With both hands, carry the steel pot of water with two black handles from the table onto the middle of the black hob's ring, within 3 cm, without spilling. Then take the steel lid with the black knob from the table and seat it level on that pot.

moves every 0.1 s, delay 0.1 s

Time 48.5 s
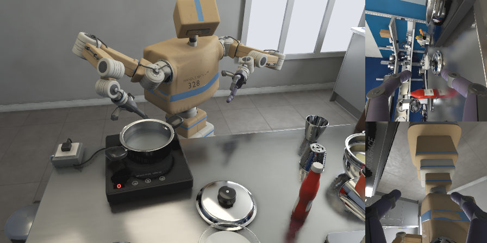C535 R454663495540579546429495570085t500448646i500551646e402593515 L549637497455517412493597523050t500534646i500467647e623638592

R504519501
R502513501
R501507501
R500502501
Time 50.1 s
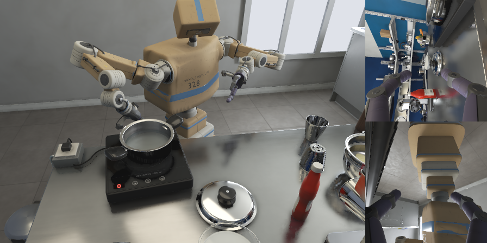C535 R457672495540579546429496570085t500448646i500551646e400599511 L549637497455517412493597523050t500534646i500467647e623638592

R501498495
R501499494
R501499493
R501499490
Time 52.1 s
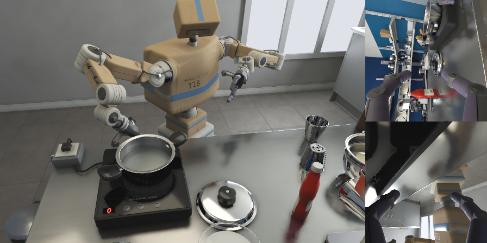C535 R458671466540579546428497569087t500447646i500551646e413595487 L549637497455517412493597523050t500534646i500467647e623638592

hold
Rt500497500
hold
hold
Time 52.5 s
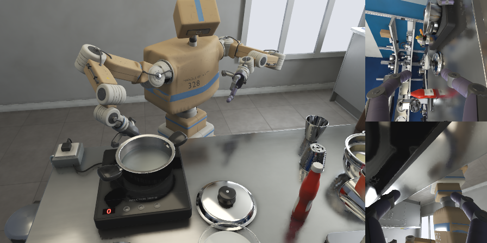C535 R458671466540579546428497569087t500447645i500551646e413595486 L549637497455517412493597523050t500534646i500467647e623638592

R499500498t500498500
R499500497t500499500
R498500494
R498500491
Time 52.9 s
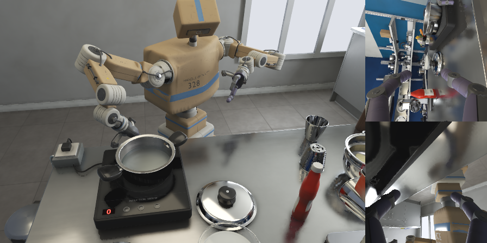C535 R458671465541579546428497569086t500448646i500551646e414595485 L549637497455517412493597523050t500534646i500467647e623638592

R497501486
R497501483
R496501481
R496501480t500495499
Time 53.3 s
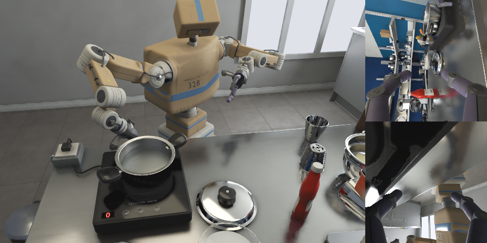C535 R457671461540579546428497569084t500450646i500551646e417594483 L549637497455517412493597523050t500534646i500467647e623638592

R496501479t500494499
R496501479
R496501479
R496501480
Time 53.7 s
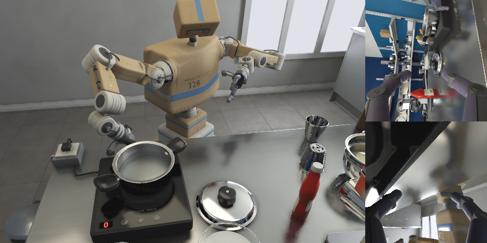C535 R456671453541579546428497569085t500449646i500551646e425593477 L549637497455517412493597523050t500534646i500467647e623638592

R496501482t500495499
R497501484
R497500486
R498500488
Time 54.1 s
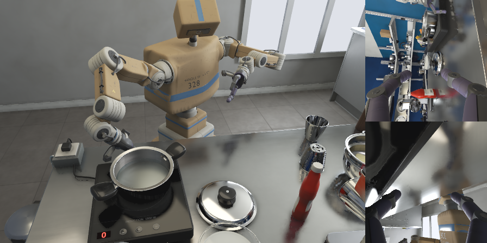C535 R455671446541579546428497569085t500449646i500551646e432593472 L549637497455517412493597523050t500534646i500467647e623638592

R498500491
R498500494
hold
hold
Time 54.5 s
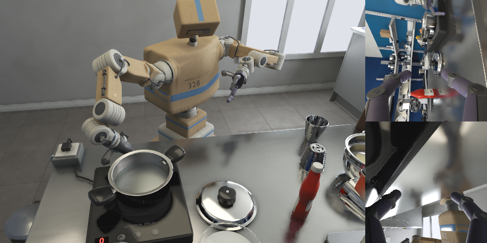C535 R455671443540579546428497569085t500449646i500551646e435593469 L549637497455517412493597523050t500534646i500467647e623638592

Rt500495500
hold
hold
hold
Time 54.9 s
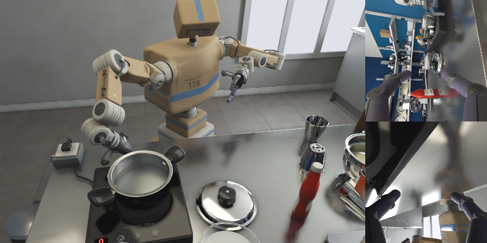C535 R454671442541579546428497569087t500447646i500551646e435594469 L549637497455517412493597523050t500534646i500467647e623638592

hold
hold
Rt500498499
hold
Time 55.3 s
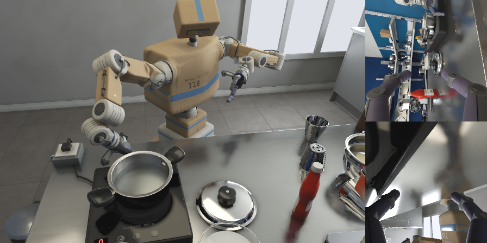C535 R454671442541579545428497569088t500446646i500551646e435594469 L549637497455517412493597523050t500534646i500467647e623638592

Rt500499499
Rt500499500
hold
hold
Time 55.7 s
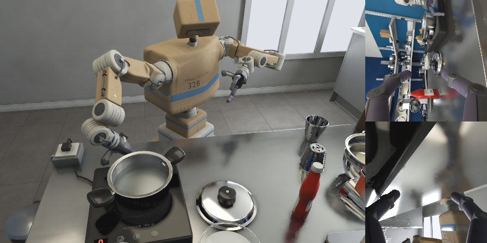C535 R454672442541579546428497570087t500447645i500551646e435594469 L549637497455517412493597523050t500534646i500467647e623638592

R499497504t500499500
R499493507
R500484511500500501500t500501500
R501475514498499501500t500506500i500496500
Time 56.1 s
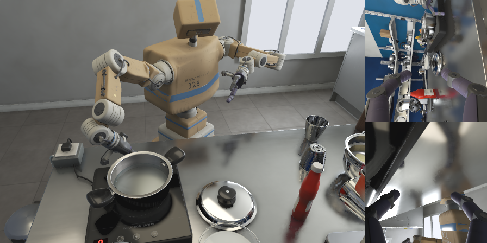C535 R454671443541579546429496570087t500447646i500551646e435593470 L549637496455517412493597523050t500534646i500467647e623638592

R502464515494496501500t500509500i500488500
R504456513491494501500t500505500i500496500
R508452510489492502500t500508500i500487499
R513452506487491502500t500499500i500503500
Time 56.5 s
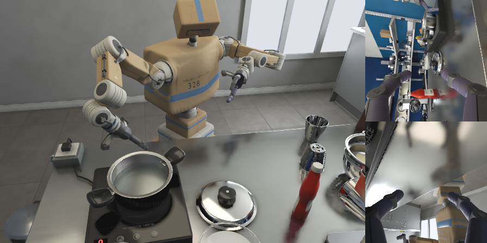C535 R455658447537583541426500567073t500454646i500543646e434582479 L549637497455517412493597523050t500534646i500467647e623638593

R520459501485490502500
R527468497484489502500
R533480493484489503500e502495506
R538487490484490503500e500502497
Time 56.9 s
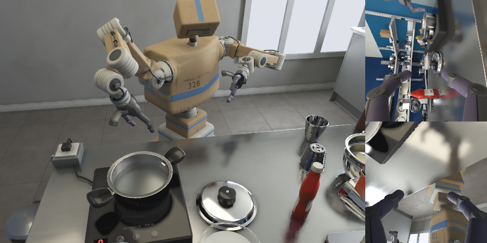C535 R462642447529592528417510555075t500453646i500545646e438572490 L549637497455517412493597523050t500534646i500467647e623638592

R542490489483490502500
R544491488483489502500e505502494
R543491488483489502500e509501492
R543492488483489502500e513502490
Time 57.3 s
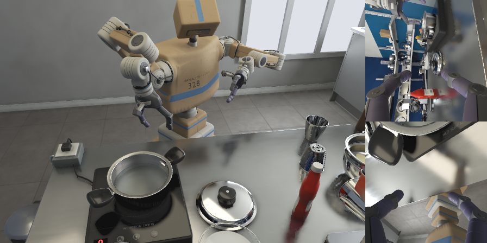C535 R478638442522597510409516539076t500453646i500546646e439572489 L549637497455517412493597523050t500534646i500467647e623638592

R542493488483489501500e515501491
R541493488483490501500e518501491
R540494487482490502500e519502489
R539496485482489502500e521504487
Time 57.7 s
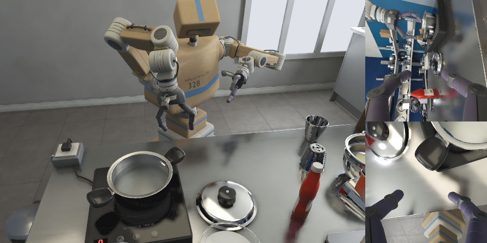C535 R496636435518598490404520520076t500453646i500546646e445572486 L549637497455517412493597523050t500534646i500467647e623638592

R536500481483489502500e520505487
R532505478483489502500e518508485
R527510474483489502500e515513481
R524513470482489502500e512517478
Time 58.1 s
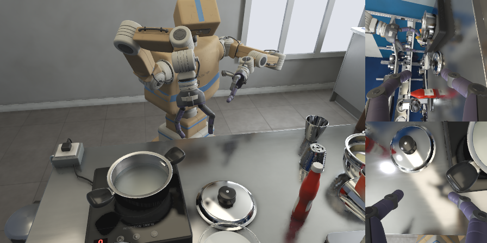C535 R511636426517594469402518500076t500453646i500546646e453573481 L549637497455517412493597523050t500534646i500467647e623638592

R522515467482489502500e512519478
R522516467482489502500e512519480
R522516468482489502500e512520481
R521515469483489502500
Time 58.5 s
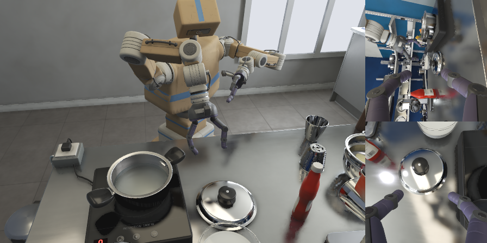C535 R520642413520585451402512481076t500453646i500546646e458580473 L549637497455517412493597523050t500534646i500467647e623638592

R519514471484490502500
R516512475486491501500e509518486
R511508482489494501500e505517487
R506505489493496501500
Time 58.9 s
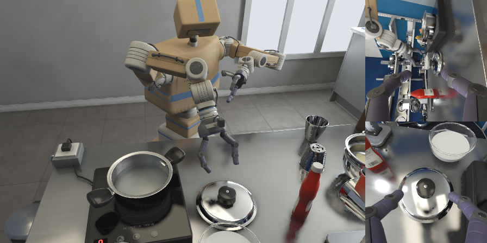C535 R529648400525573437406503466076t500453646i500546646e462586467 L549637497455517412493597523050t500534646i500467647e623638592

R503501496
hold
hold
R500503500
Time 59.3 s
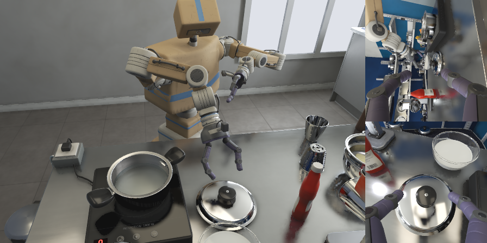C535 R530649397527570433407500463076t500453646i500546646e463589465 L549637497455517412493597523050t500534646i500467647e623638592

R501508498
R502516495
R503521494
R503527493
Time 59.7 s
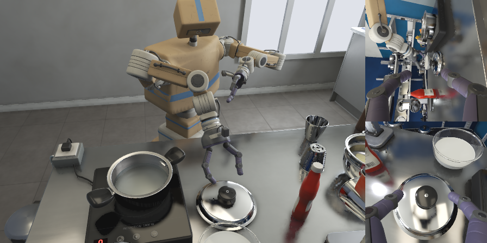C535 R531654395526570433407500463076t500453646i500546646e464591464 L549637497455517412493597523050t500534646i500467647e623638592

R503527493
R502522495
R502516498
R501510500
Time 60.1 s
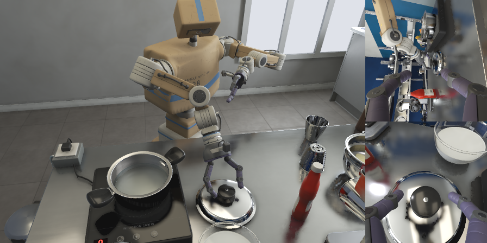C535 R532665392526570433407499463076t500453646i500546646e467596461 L549637497455517412493597523050t500534646i500467647e623638592

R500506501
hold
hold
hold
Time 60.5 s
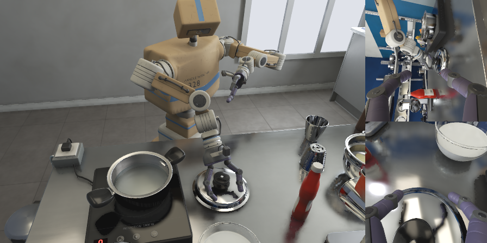C535 R532668392526570433407500463076t500453646i500546646e468597460 L549637497455517412493597523050t500534646i500467647e623638592

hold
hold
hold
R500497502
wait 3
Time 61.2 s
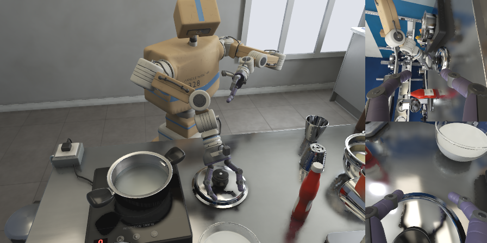C535 R533668392527570433407500463076t500453646i500546646e467597460 L549637497455517412493597523050t500534646i500467647e623638592

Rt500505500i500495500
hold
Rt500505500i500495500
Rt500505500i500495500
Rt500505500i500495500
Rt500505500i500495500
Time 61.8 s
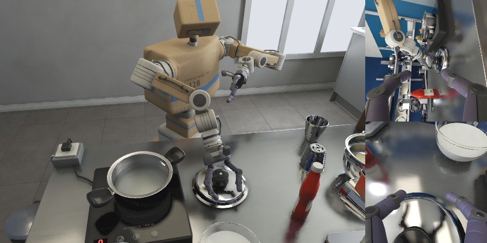C535 R533668392527570433407500463066t500459646i500541646e467597460 L549637497455517412493597523050t500534646i500467647e623638592

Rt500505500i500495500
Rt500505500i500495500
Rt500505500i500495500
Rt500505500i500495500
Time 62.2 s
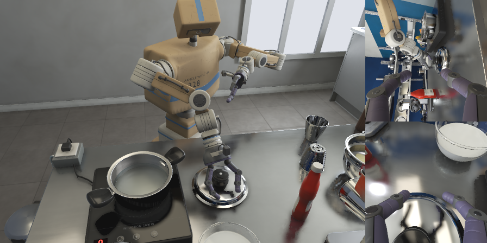C535 R533668392527570433407500463054t500465646i500535647e467597460 L549637497455517412493597523050t500534646i500467647e623638592

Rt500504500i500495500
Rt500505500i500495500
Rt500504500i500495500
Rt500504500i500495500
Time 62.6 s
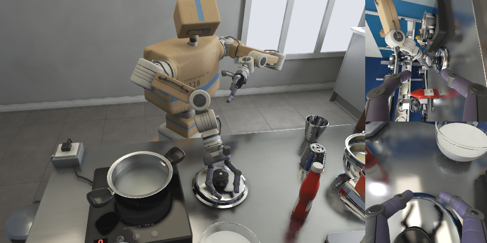C535 R533668392527570433407500463043t500470646i500530647e467597460 L549637497455517412493597523050t500534646i500467647e623638592

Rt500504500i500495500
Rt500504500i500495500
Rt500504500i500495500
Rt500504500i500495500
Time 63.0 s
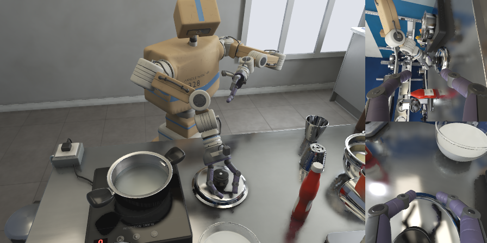C535 R533668392527570433407500463032t500476646i500524647e467597460 L549637497455517412493597523050t500534646i500467647e623638592

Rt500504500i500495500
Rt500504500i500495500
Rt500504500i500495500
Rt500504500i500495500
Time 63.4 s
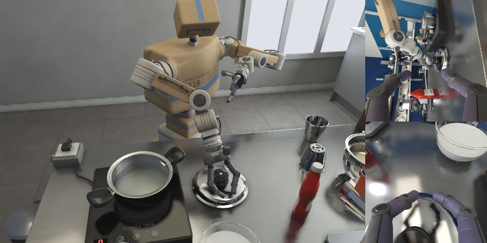C535 R533668392527570433407500463020t500481646i500518647e467597460 L549637497455517412493597523050t500534646i500467647e623638592

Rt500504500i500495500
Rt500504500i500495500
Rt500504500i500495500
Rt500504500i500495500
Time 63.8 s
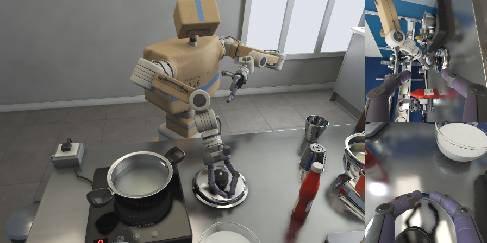C535 R533668392527570433407500463011t500485646i500513647e467597460 L549637497455517412493597523050t500534646i500467647e623638592

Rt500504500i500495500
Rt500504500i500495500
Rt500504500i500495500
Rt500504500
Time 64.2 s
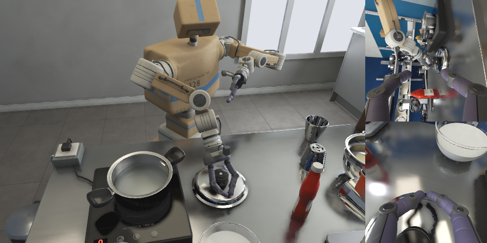C535 R533668392527570433407500463001t500490646i500508647e467597460 L549637497455517412493597523050t500534646i500467647e623638592

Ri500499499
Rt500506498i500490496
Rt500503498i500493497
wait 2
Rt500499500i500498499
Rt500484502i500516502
